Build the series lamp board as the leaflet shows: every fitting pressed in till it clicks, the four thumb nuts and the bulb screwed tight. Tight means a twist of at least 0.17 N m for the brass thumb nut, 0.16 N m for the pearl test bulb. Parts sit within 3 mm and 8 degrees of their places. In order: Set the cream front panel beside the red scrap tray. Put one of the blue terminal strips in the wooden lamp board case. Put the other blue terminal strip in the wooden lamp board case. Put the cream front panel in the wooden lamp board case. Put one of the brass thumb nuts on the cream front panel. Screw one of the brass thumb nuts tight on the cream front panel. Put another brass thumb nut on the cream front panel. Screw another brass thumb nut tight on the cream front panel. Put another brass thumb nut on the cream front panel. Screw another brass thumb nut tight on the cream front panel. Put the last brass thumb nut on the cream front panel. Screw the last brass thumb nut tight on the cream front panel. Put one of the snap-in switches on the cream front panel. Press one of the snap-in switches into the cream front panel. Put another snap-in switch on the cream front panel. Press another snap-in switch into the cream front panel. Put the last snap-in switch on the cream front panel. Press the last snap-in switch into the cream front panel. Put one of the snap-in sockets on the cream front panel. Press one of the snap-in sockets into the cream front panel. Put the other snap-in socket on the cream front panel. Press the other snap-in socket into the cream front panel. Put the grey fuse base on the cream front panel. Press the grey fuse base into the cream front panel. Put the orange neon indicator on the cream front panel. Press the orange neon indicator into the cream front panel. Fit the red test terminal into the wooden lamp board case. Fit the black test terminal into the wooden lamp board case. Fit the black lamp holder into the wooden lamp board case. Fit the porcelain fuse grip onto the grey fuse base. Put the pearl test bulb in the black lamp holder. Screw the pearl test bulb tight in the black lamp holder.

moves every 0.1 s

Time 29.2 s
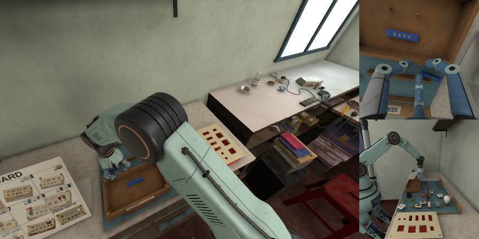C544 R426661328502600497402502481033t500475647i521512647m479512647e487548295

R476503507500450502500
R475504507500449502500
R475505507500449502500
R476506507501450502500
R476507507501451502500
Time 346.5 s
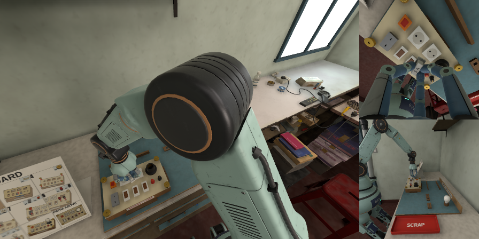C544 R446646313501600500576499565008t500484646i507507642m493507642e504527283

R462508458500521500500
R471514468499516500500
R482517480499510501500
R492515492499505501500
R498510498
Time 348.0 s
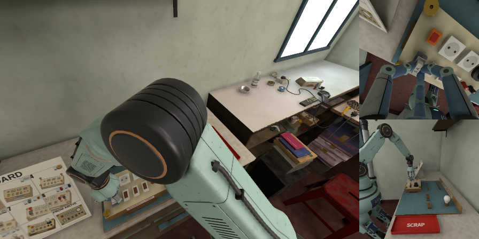C544 R433657299497600500589503545008t500484646i506507642m494507642e493534281

hold
hold
R500503499
R499502499500501500500
hold
hold
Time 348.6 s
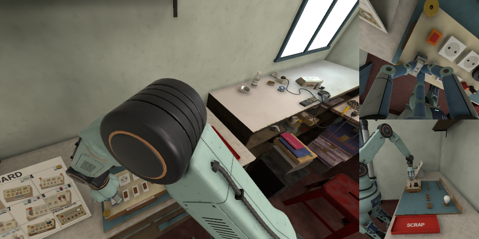C544 R432657298497600500590503544008t500484645i507508642m494508642e493534281

R500503500
R501503500
hold
hold
R502502499502502505500
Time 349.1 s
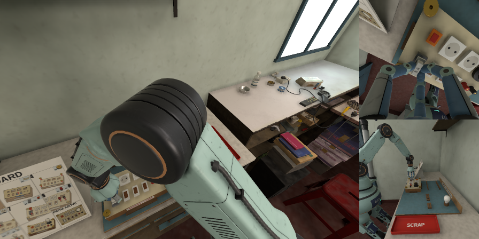C544 R432657299497600500590503544008t500484645i507507642m494508642e493534281

R503500498504504509500
R502500498504503507500
R501500499
R500500500
hold
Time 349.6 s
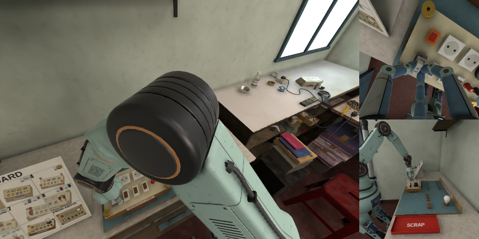C544 R433657298488599505591509541008t500484646i506508642m494508642e496531279

hold
hold
R500500500499500500500
R499500500
hold
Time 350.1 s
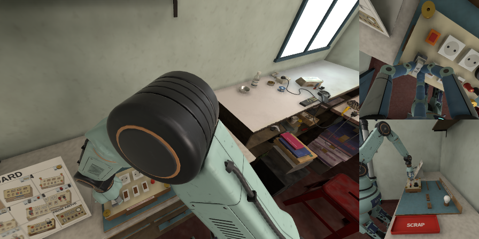C544 R433657298488599504591510541008t500484646i506508642m494508642e496531279

R500501500m507490495
R500502500
R500503500
R500503500
R500503500
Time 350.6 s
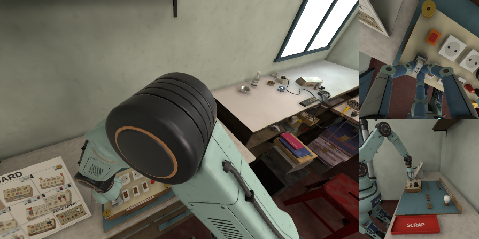C544 R433658298488599504591510541008t500484646i506507643m494508642e496532280

hold
hold
hold
R500501500
R500503500
R500505500
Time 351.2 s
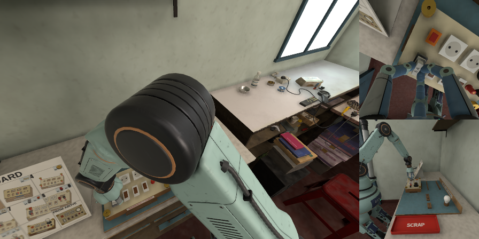C544 R433659298488599504591510541008t500484646i506507643m494508642e495532280

R500507500
R500510500
R500512500
Rm507491495
hold
